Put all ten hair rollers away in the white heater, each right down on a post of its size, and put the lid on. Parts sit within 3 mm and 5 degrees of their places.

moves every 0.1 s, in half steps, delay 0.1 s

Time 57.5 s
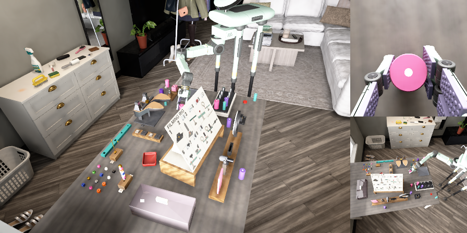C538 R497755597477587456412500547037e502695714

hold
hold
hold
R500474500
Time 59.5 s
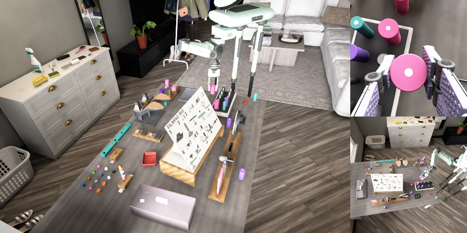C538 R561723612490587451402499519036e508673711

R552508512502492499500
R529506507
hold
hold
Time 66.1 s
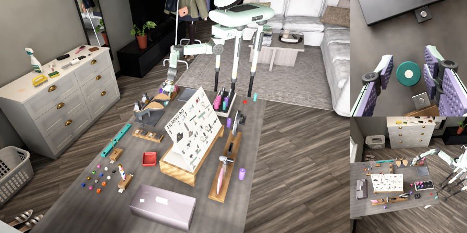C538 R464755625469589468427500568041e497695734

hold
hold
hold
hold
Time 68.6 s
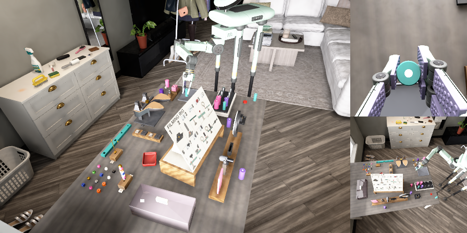C538 R511732621480589460410499544023e498681733

R607474493499480498500
R607476493499480498500
R607476493502480499500
R605478493502480499500
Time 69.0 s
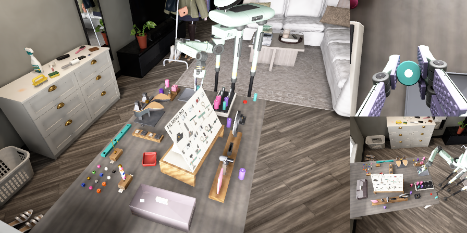C538 R534727620486589457405500531023e501677727

R607478493500480500500
R607484493500480500500
R609490492500480500500e524494447
R609496492499480498500e528502442
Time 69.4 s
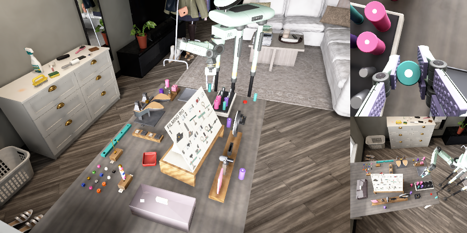C538 R557723618492590456401499517023e505673717

R609500492499480498500
R606504494500480500500
R596508494500482500500
R577510495500486500500
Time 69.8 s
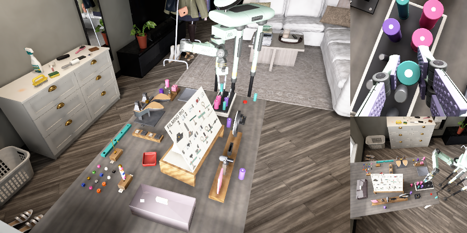C538 R579723617498590456400499503023e511673705

R557510497500490497500
R530506498
hold
hold
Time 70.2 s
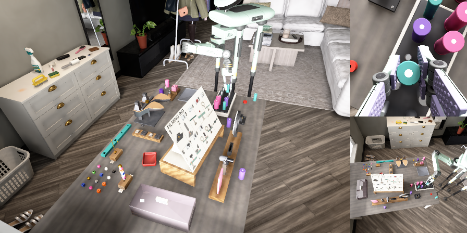C538 R589725616501590456400500497023e516673698

hold
R500506483
R501514467
R502526472
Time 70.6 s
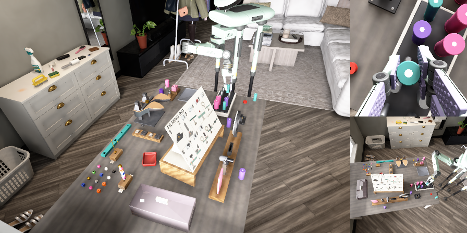C538 R589726614502590456400500497023e516673697

R500534486
R499540496
R500544500
R500546500
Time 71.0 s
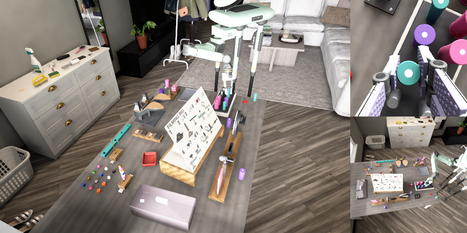C538 R589733611502590456400500497023e517677694

R500546500
R500544500
R500538500
R500522500
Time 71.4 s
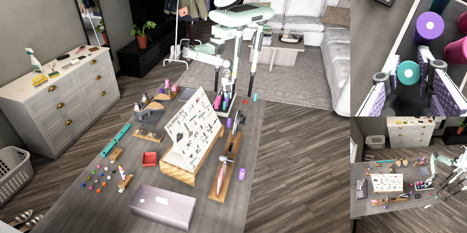C538 R589743611501590456400500497023e517681693

R500508500
hold
hold
R500504500500500500510
R500504500500500500508
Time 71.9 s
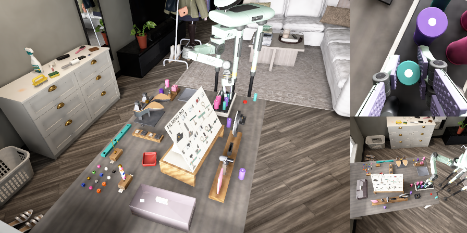C538 R589744611501590455400500497023e517682693

hold
hold
R500484500
R500460500
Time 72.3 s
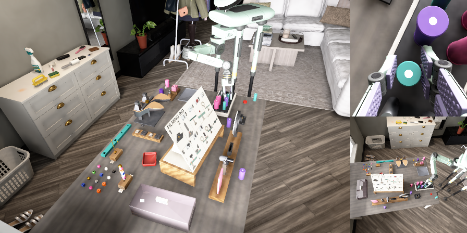C538 R589745611501590455400500497031e517683693

R499434498
R498414494
R495418472498500501529
R491446435497502500500
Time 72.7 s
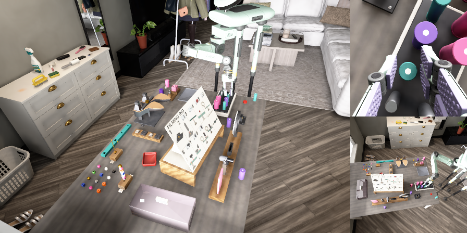C538 R589732610501589455400500497031e517677694

R488478406496504501500
R485496391493504500500
R484506394493504500500
R484512394493504500500
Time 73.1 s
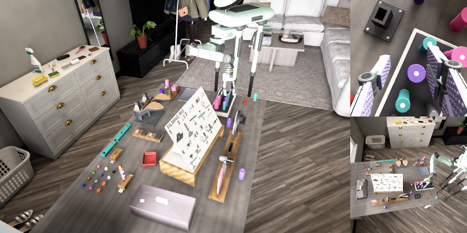C538 R586725593500588453400500499052e524676687

R485518391493506500500
R485526395491506501500
R484534401491504501500
R486538407491504501500
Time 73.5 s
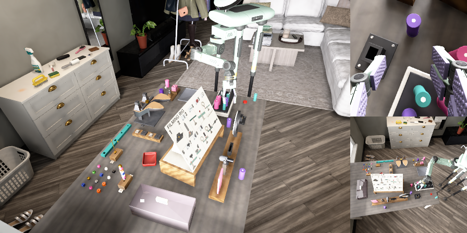C538 R583728571499586450400500503060e534681677

R487538422493504500500
R492534440493504500500
R494524463
R499512484
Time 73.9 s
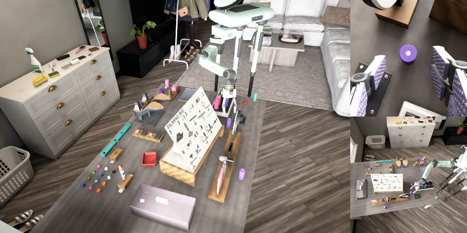C538 R580736555498585447400500505060e544687670

hold
hold
hold
R501524492498500501488
